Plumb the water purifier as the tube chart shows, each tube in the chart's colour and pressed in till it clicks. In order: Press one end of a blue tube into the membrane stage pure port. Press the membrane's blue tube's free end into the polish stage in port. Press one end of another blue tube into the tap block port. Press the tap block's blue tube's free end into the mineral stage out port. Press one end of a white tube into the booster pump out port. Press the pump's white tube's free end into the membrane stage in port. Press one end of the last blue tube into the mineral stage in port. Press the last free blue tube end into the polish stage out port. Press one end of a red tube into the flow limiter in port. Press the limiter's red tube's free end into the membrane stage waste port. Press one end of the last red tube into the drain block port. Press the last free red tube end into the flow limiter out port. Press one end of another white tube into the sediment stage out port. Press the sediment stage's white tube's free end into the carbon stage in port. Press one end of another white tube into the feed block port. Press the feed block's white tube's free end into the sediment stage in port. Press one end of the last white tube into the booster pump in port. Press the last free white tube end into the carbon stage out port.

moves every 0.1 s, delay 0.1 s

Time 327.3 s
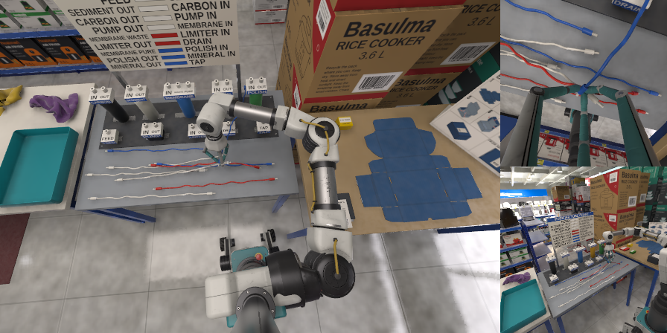C568 R463713341498599490599500483007t500486698i505506700m494505700e551640330

hold
hold
hold
hold
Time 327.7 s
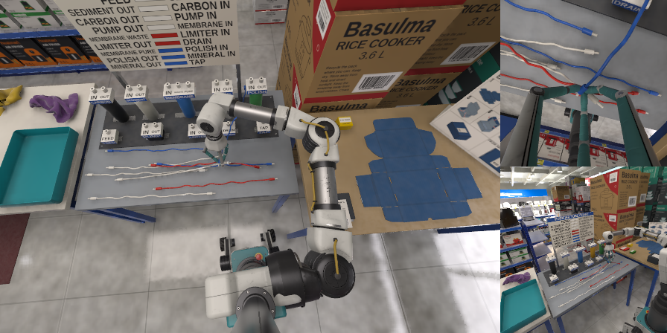C568 R463713341498599490599500483007t500486698i505506700m494505700e551640330

hold
hold
hold
hold
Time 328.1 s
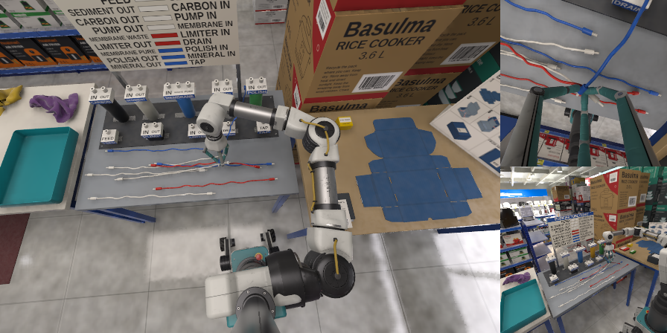C568 R463713341498599490599500483005t500486698i503506699m495505699e551640330

hold
hold
hold
hold
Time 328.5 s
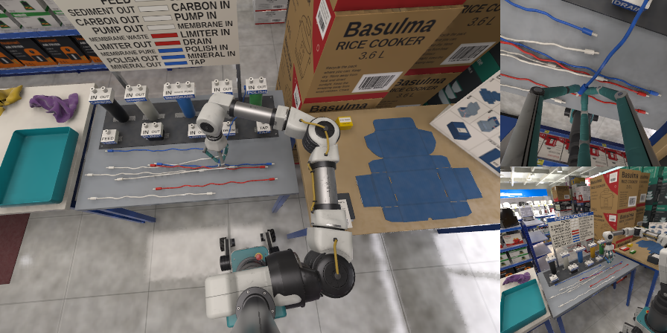C568 R463713341498599490599500483005t500486698i503506699m495505699e551640330

hold
hold
hold
hold
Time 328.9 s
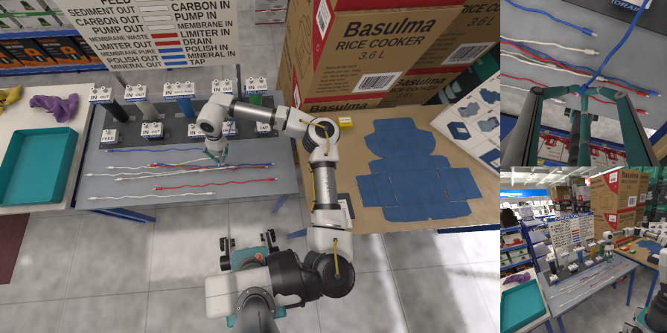C568 R463713341498599490599500483005t500486698i503506699m495505699e551640330

hold
hold
R506485506502499500500
R512470513503498500500
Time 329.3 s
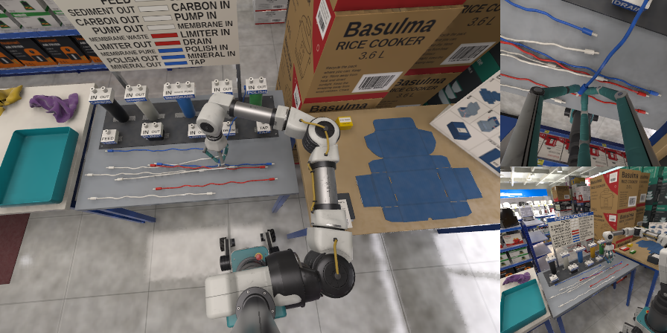C568 R463713341498599490599500483005t500486698i503506699m495505699e551640330

R519456521504497500500
R521450523505496499500
R522449524505496499500
R521448524505496499500
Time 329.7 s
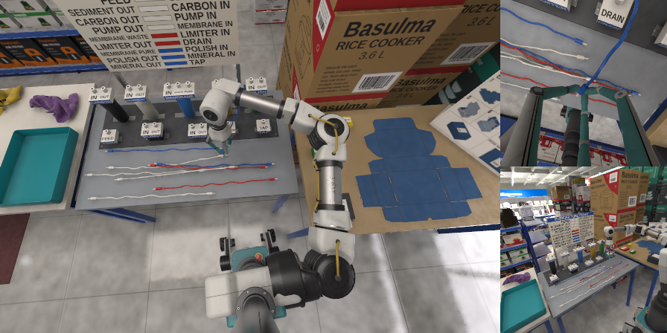C568 R469699348499600494599501487005t500486698i503506699m495505699e555634329

R519448524505496499500
R518449524505496499500
R516450523505497499500
R514451522505497499500
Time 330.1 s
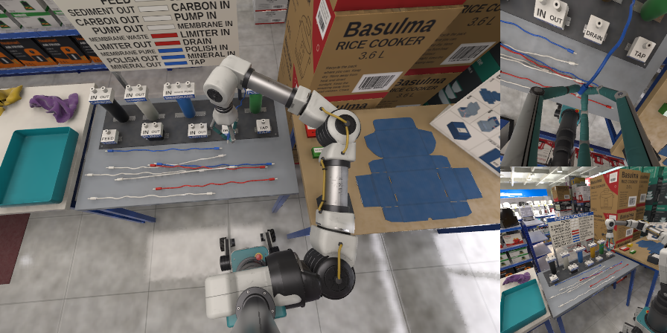C568 R476683357499600499600501491005t500486698i503506699m495505699e559626327

R513452521504498499500e498474493
R511453521504498499500
R511453520504498499500
R510452520505498499500
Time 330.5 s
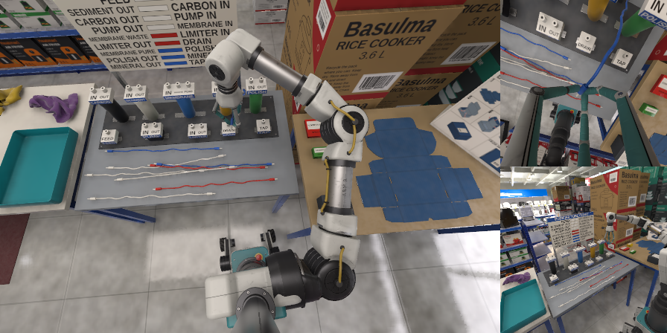C568 R480667364500600504600500493005t500486698i503506699m495505699e559617325

R509453518505498499500
R508453517505498499500
R507455513504499500500e492473489
R506456510505499500500e494472487
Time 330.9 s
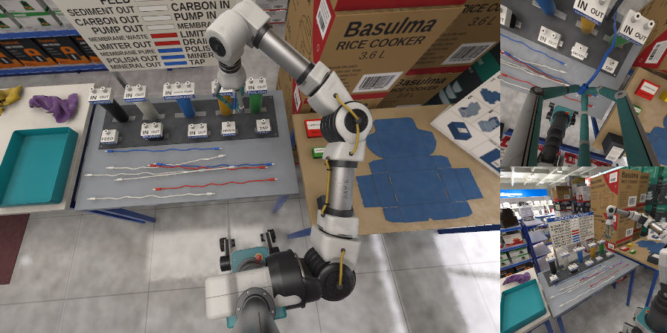C568 R484651371500600509600500496005t500486698i503506699m495505699e556609322

R504457504505500500500e494473487
R502460500506500499500
R501462497506500499500
R500464495506500499500
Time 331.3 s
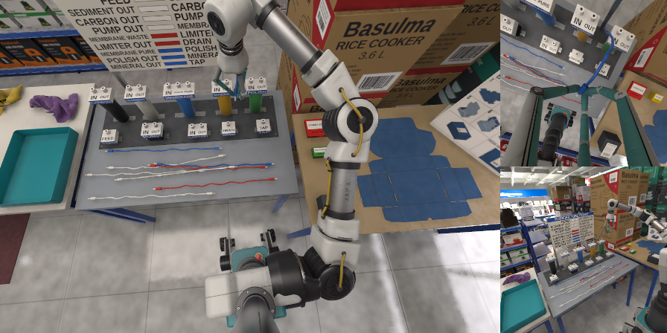C568 R485638374501599514600500496005t500486698i503506699m495505699e554600318

R500464494506500500500e497481488
R500468494505500500500e497480487
R499477495e498484489
hold
